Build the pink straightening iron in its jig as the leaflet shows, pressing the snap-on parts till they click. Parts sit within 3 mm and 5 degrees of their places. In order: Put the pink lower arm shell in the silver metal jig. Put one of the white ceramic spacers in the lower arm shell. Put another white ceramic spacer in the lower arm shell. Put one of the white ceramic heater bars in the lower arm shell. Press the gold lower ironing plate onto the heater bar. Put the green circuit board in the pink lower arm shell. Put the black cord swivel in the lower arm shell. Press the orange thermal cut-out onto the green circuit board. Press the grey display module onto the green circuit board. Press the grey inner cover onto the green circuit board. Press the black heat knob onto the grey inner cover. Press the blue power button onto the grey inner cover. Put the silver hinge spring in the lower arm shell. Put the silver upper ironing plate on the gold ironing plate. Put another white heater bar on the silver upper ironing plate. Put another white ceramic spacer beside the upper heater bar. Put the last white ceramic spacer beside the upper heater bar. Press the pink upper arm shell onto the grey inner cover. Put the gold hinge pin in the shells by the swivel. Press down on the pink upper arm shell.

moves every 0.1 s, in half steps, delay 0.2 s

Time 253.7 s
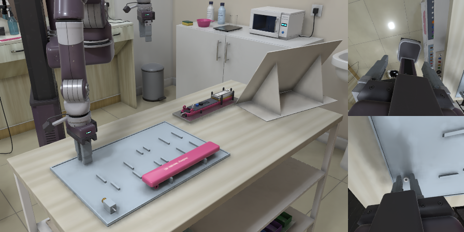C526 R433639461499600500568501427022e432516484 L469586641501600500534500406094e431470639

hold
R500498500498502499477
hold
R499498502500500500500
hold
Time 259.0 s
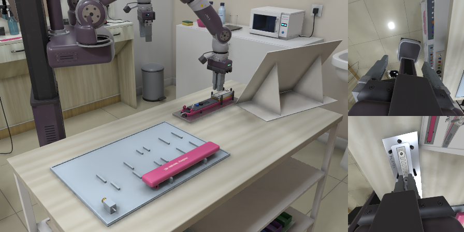C526 R549624574500600500567500426013e499520563 L469586641501600500534500406094e431470639

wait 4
R499502502
R499506502
R499508502
R499508502
R501510503
R503510503
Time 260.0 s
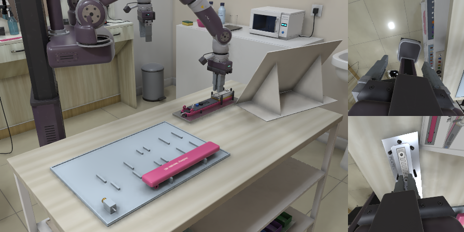C526 R549625574500600500567500426013e499522563 L469586641501600500534500406094e431470639

R503510503
R501508503
R499506502
R497504501
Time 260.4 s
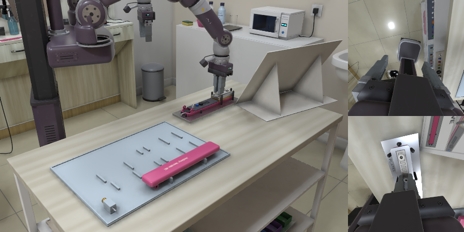C526 R550628575500600500567500426013e500524564 L469586641501600500534500406094e431470639

R498500499
hold
hold
R497498501500500500510
R497498501500500500508
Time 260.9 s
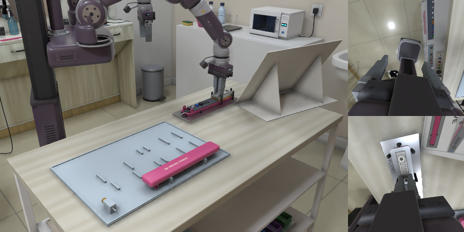C526 R550629575500600500567500426013e500525564 L469587641501600500534500406094e431470639

hold
R498498499
hold
hold
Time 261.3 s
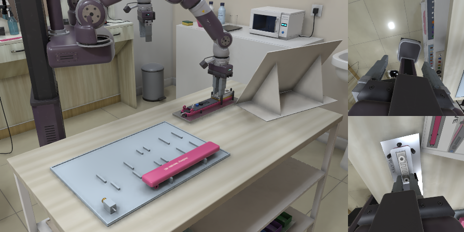C526 R550629575500600500567500426021e500525564 L469586641501600500534500406094e431470639

R496484499
R493470495
R474458478
R450458456
R431470438
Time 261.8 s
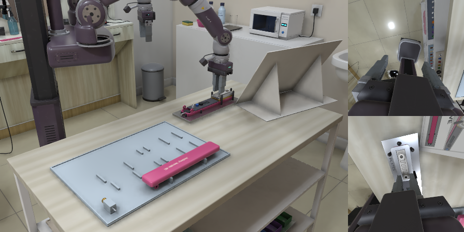C526 R548624573500600500567500426021e498519563 L469587641501600500534500406094e431470639

R420488428
R417496424
R416498422
R416498422
